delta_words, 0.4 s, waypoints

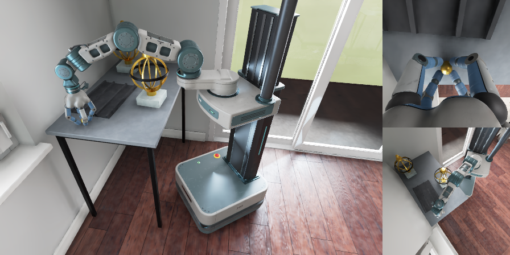R -508 669 897, 0 100 0, 59 0 -81, 28, tips 0 -23 158, 24 0 158, 0 24 158, -24 0 158. Base. Camera 1457, 1 62 78, 100 -2 0

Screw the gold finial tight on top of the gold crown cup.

R up 3 tipaway 0 close 19t500505499i495500498m500494498r506500498 B500500500
